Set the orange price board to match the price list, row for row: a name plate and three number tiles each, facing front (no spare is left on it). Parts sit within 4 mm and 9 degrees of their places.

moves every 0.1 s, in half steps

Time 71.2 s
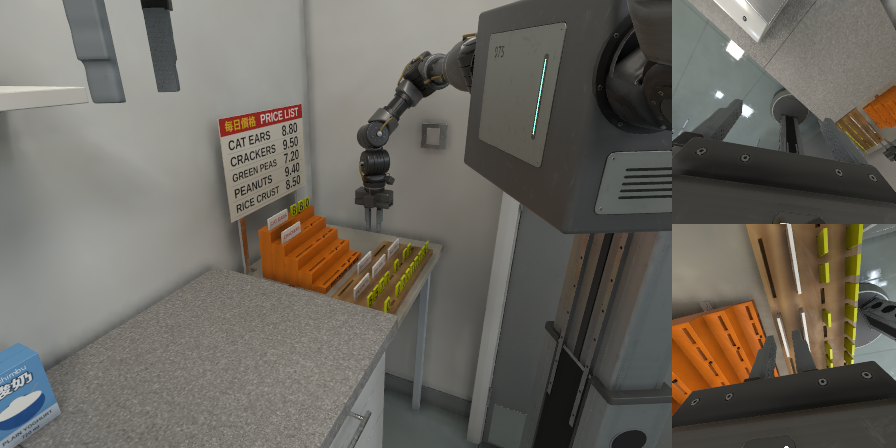C522 R528625539499600500589501454024e563509558 L456505341500600500497500600110e516434316

R604544516
R601548516
R590554515
R573560515
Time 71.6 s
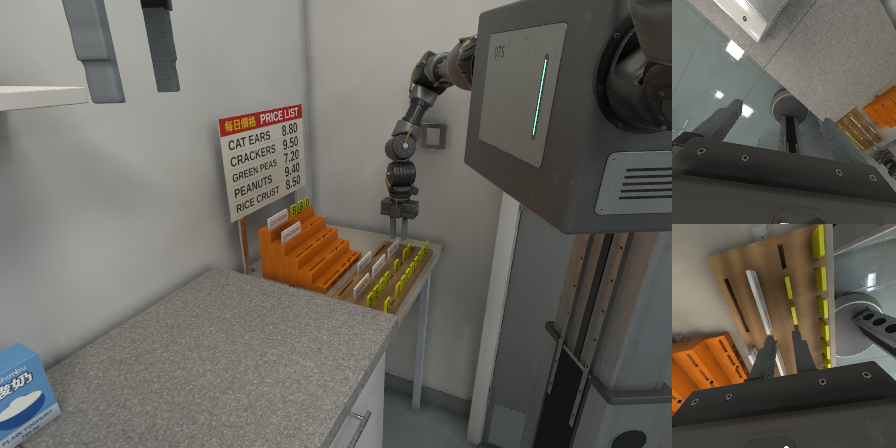C522 R546634542500600500589500454024e570508559 L456505340500600500497500600110e516434316

R545564508
R521566502
R504556499
R499538499
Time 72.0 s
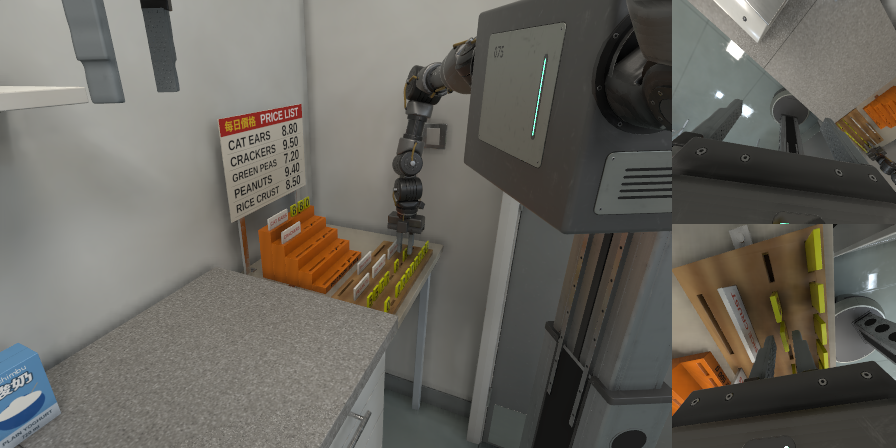C522 R552647543499600500589500454024e564517557 L456505341500600500497500600110e516434316

R500520500
R501508499
hold
hold
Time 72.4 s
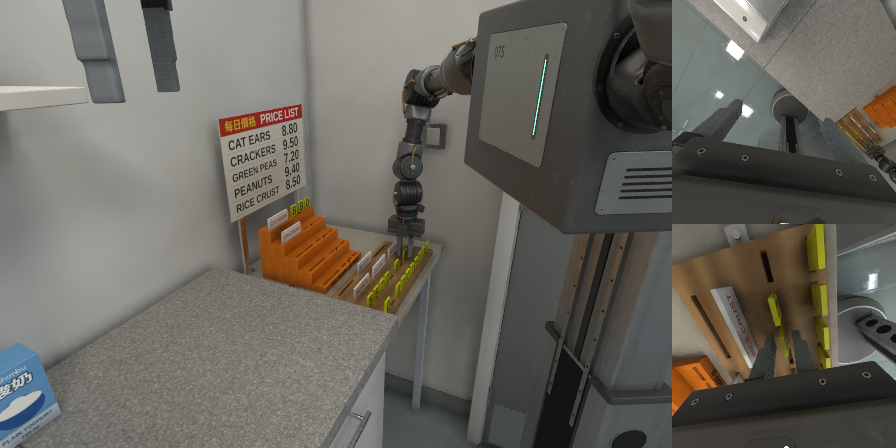C522 R552650542499600500589501454024e562519557 L456505341500600500497500600110e516434316

hold
R499500501500500500476
hold
hold
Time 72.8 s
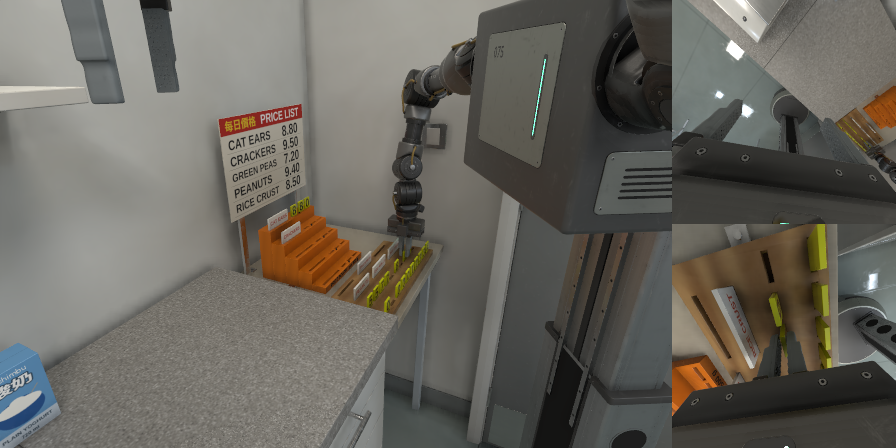C522 R552650543500600500589500454006e562519557 L456505341500600500497500600110e516434316

R501498499
hold
hold
R500492500
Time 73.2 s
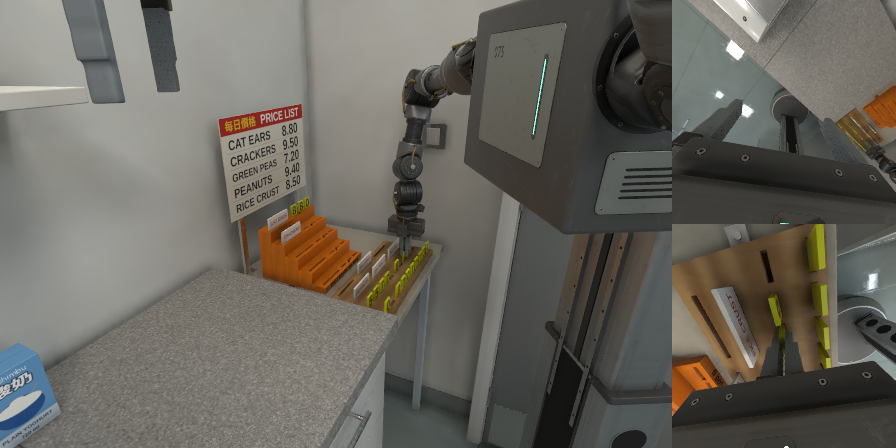C522 R552649542499600500589500454005e562519557 L456505341500600500497500600110e516434316

R500476500
R500456500
R497436500
R484424501
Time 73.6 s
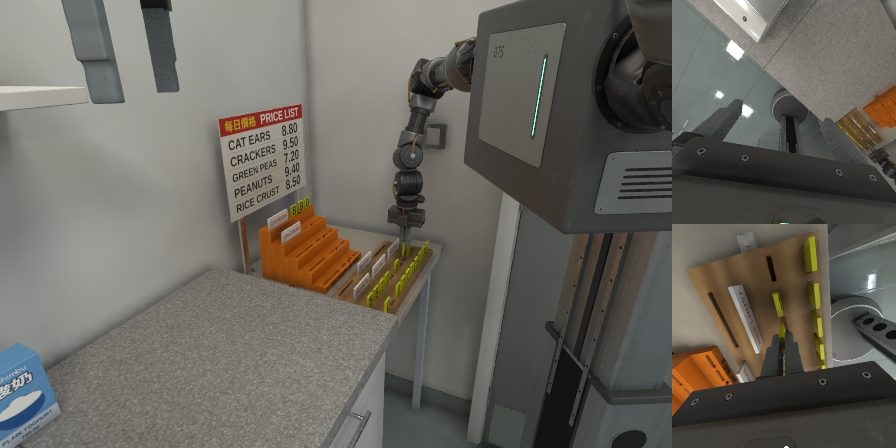C522 R552641543499600500589501454005e567512558 L456505341500600500497500600110e516434316

R457422501
R429432503
R409442505
R402452506
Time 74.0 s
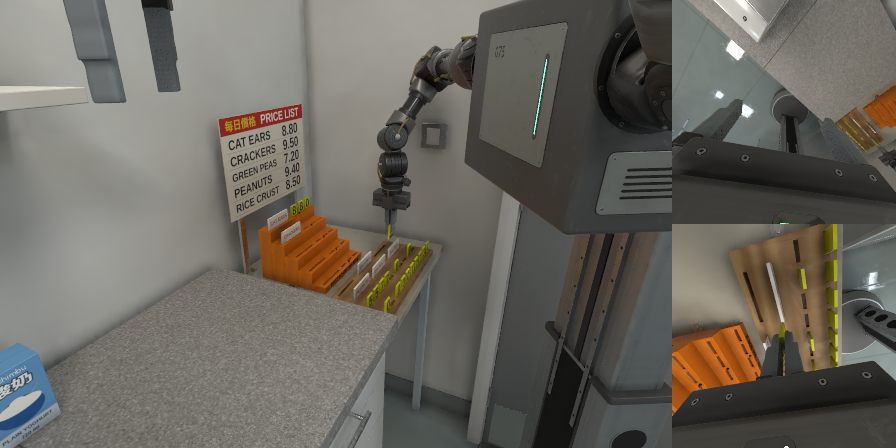C522 R537626544499600500589501454005e572506559 L456505340500600500497500600110e516434316

R399458506
R396460505
R395464504
R395468504
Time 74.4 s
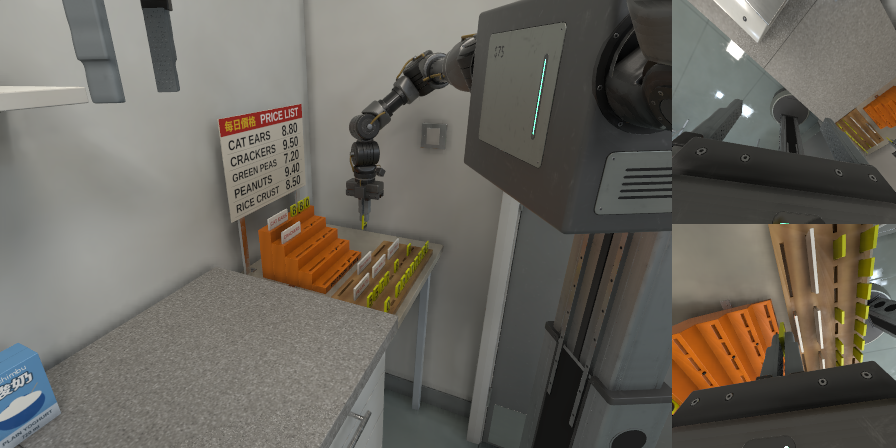C522 R516618545499600500589500454005e563508558 L456505341500600500497500600110e516434316

R394472505
R391474505
R391476505
R392480504e409512469
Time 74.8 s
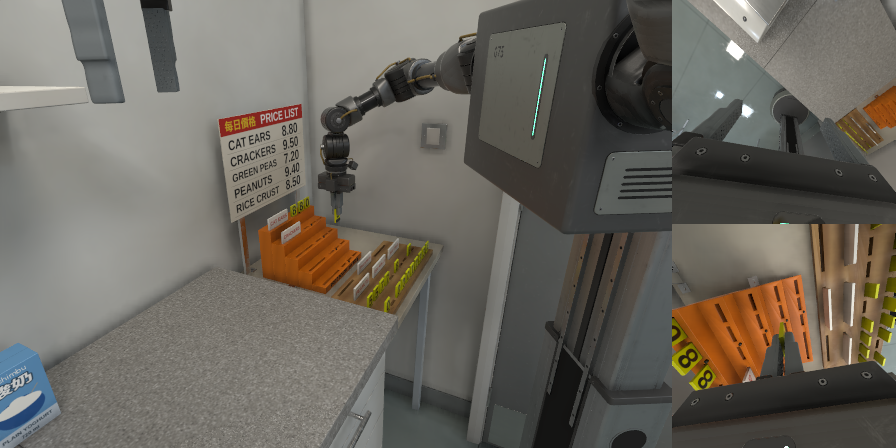C522 R494613547500600499589500454005e549513555 L456505341500600500497500600110e516434316

R394484505
R399488506
R415498505
R435510503
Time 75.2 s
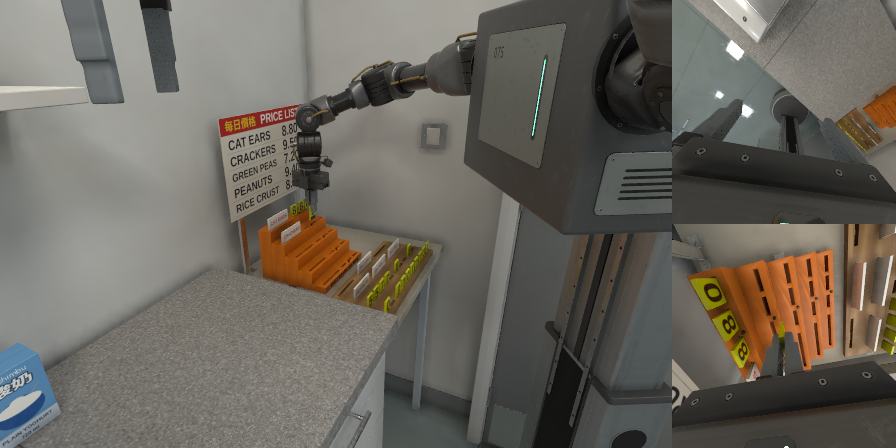C522 R475611549500600499589500454005e531515547 L456505340500600500497500600110e516434316

R459522502
R482528501
R496526501
R500518500
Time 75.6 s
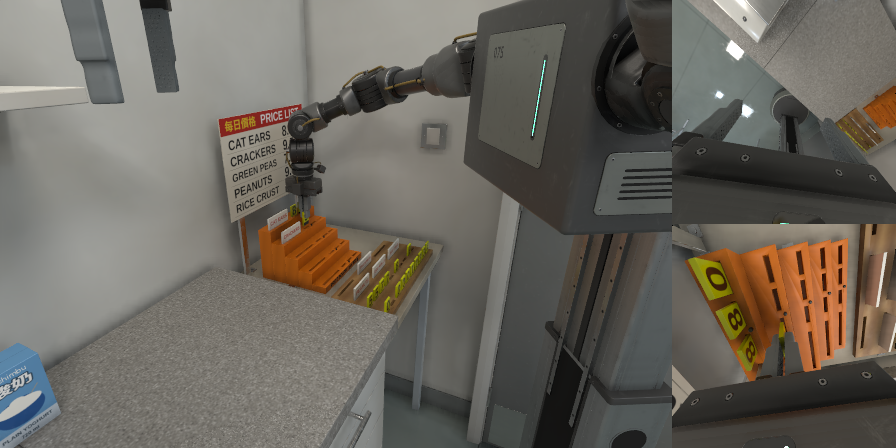C522 R471616549500600500589500454005e524518543 L456505341500600500497500600110e516434316

hold
hold
hold
R501506501
R501512501
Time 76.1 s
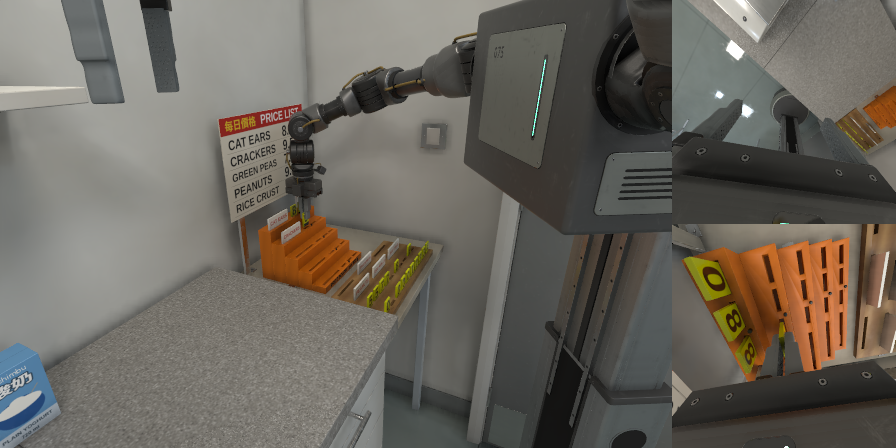C522 R471617549499600500589500454005e524519542 L456505340500600500497500600110e516434316

R500516500
R499516499
R501516499
R501514499
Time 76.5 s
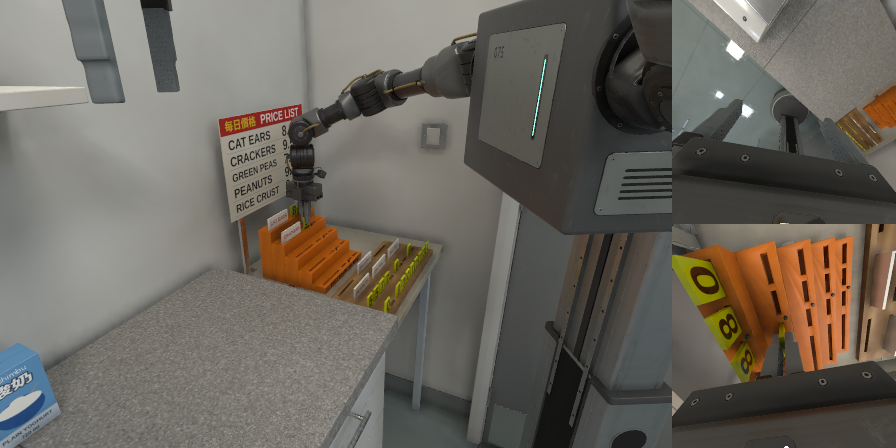C522 R471621549499600500589500454005e523521541 L456505341500600500497500600110e516434316

hold
R500502500
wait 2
R500500500500500500519
hold
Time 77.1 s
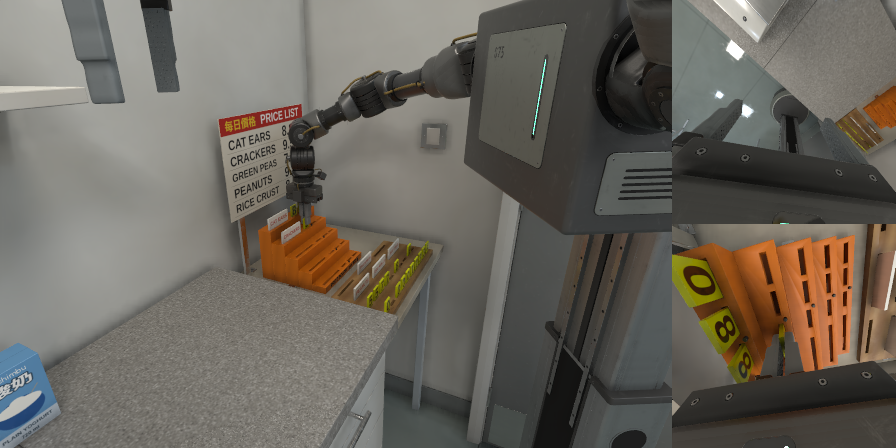C522 R471622549499600500589500454005e523521541 L456505341500600500497500600110e516434316

hold
hold
hold
hold
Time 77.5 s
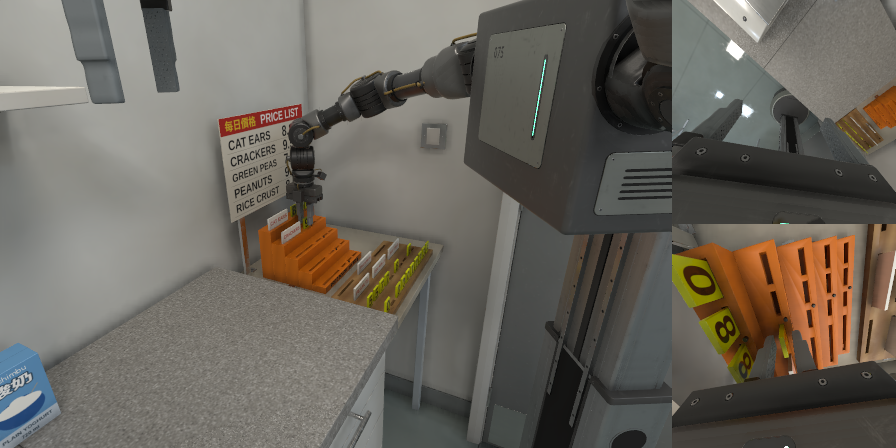C522 R471622549499600500589500454024e523521541 L456505341500600500497500600110e516434316

R500490500
R500476500
R500460500
R503452497
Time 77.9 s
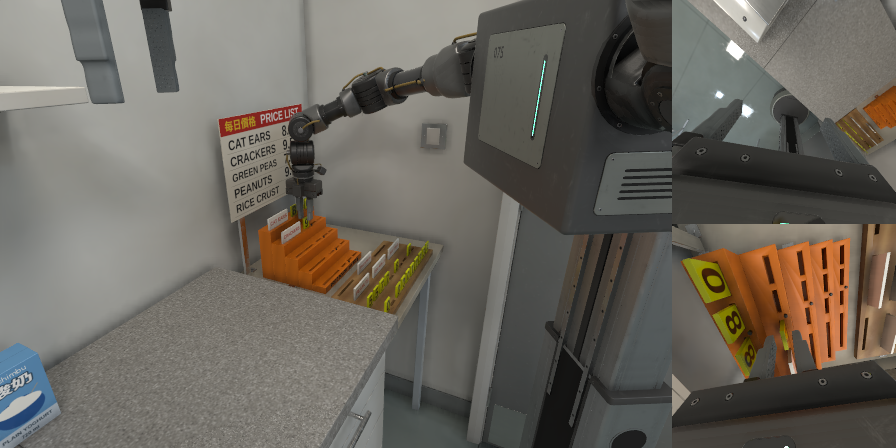C522 R471616549499600500589501454024e524519542 L456505341500600500497500600110e516434316

R511456485
R524468464
R541486441
R553500422
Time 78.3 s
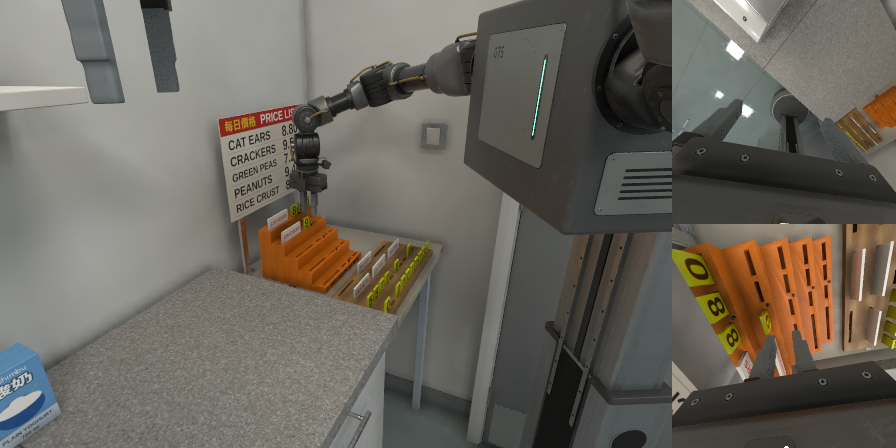C522 R476611541499600500589501454024e530515546 L456505341500600500497500600110e516434316

R560512412
R561516409
R562522411
R559526411
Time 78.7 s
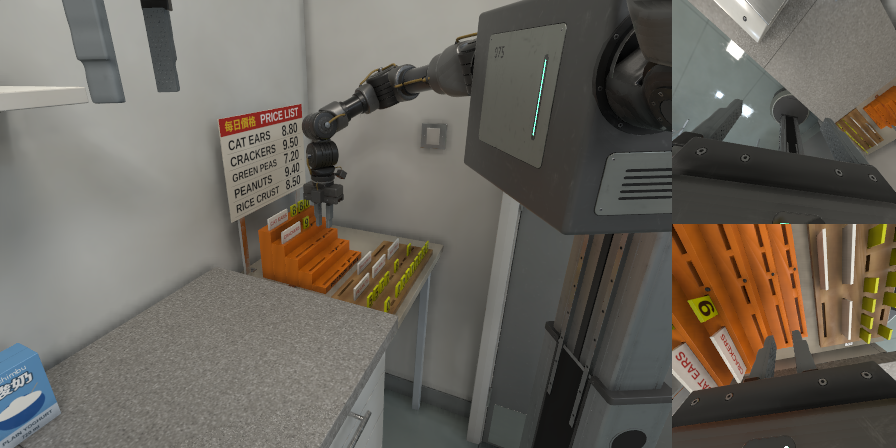C522 R488615522499600500589501454024e535517549 L456505341500600500497500600110e516434316

R560528412
R560530412e485522487
R559532411e477526481
R556534413e473532476
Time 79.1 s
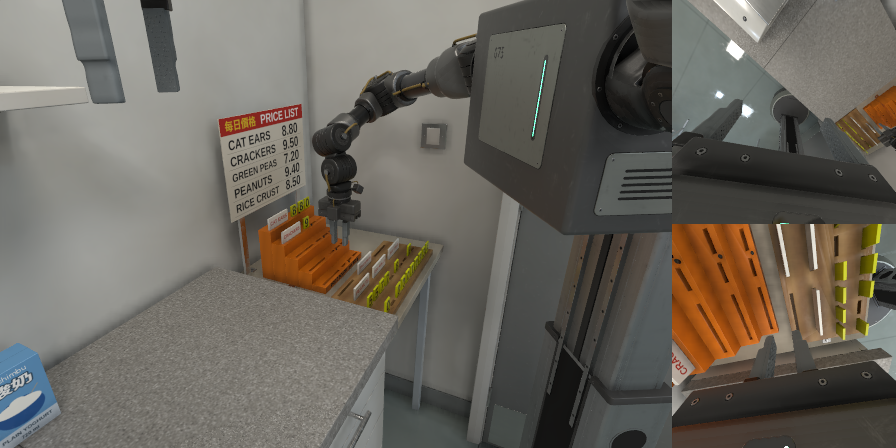C522 R500621503499600500589501454024e532521547 L456505341500600500497500600110e516434316

R559538413
R559542413
R555544417
R554552420
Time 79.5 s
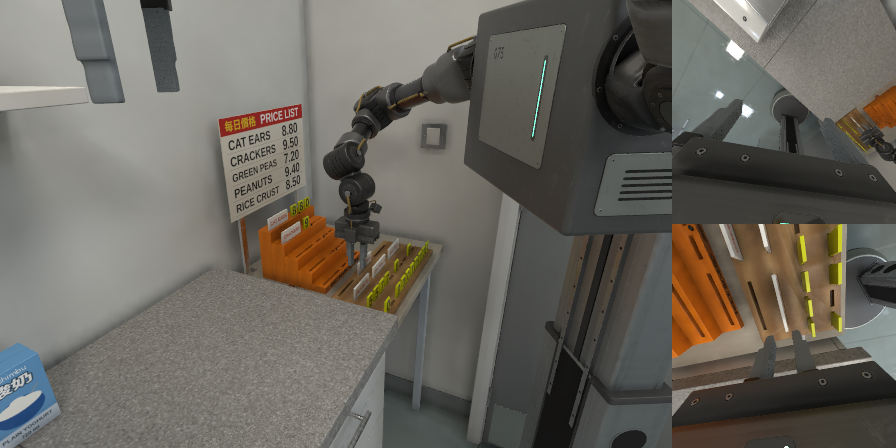C522 R511630486499600500589500454024e526531540 L456505341500600500497500600110e516434316

R547556430
R538560444
R524562464
R511562485500498500500
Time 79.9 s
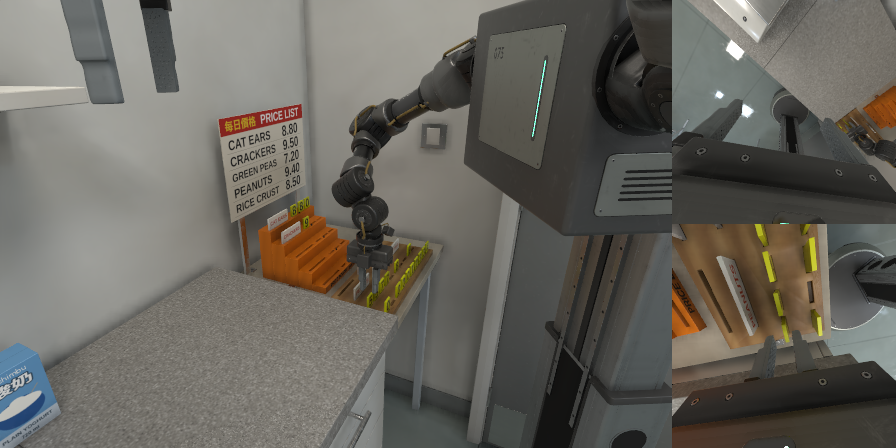C522 R518642475500600500589500454024e522543531 L456505340500600500497500600110e516434316

R501554499
R499538501
R499520501
R500508500
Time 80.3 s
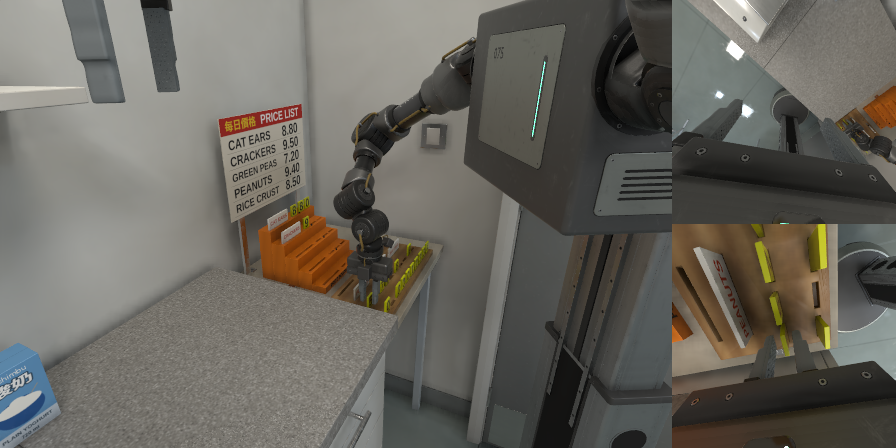C522 R517649476500600500589500455024e524548530 L456505341500600500497500600110e516434316

hold
hold
R500498500
R500498500500500500476
hold
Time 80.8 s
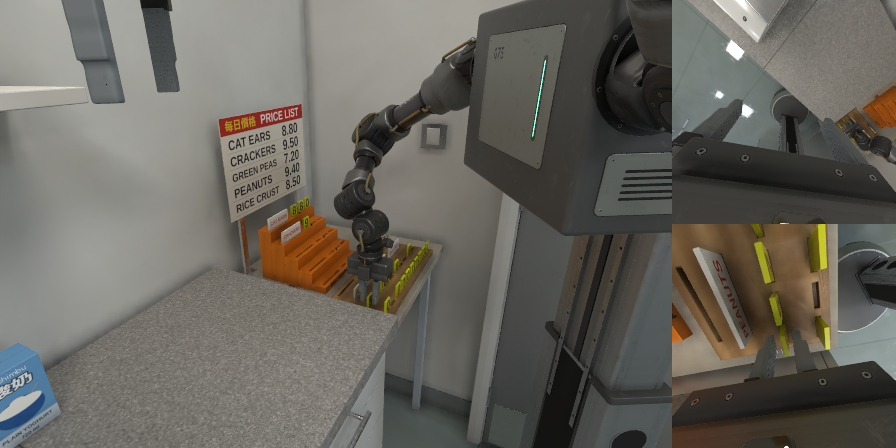C522 R518649476500600500589500455024e524548530 L456505341500600500497500600110e516434316

hold
hold
hold
hold
R500490500
